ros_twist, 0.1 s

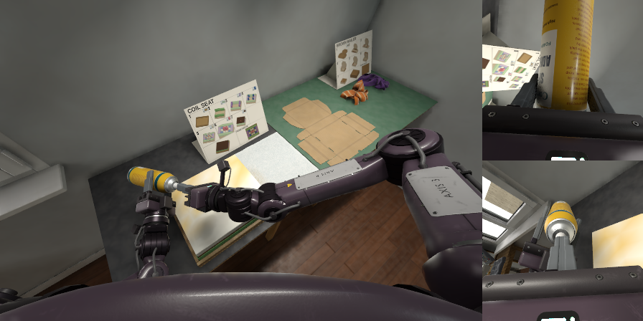R 398 179 311, 41 85 -34, 53 -52 -67, 0. L 449 271 279, 98 16 8, -14 42 90, 65. Base. Head 0 54. Camera 129 2 817, 59 0 -81, 0 -100 0

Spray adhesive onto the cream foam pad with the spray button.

right_twist: {linear: {x: 0.104, y: -0.152, z: -0.001}, angular: {x: 0.00, y: 0.00, z: 0.00}}
right_gripper: {position: 0.000}
left_twist: {linear: {x: 0.102, y: -0.146, z: 0.001}, angular: {x: 0.00, y: 0.00, z: 0.00}}
left_gripper: {position: 0.055}
cmd_vel: {linear: {x: 0.000, y: 0.000}, angular: {z: 0.00}}
head: {pan: 0.00, tilt: 0.00}
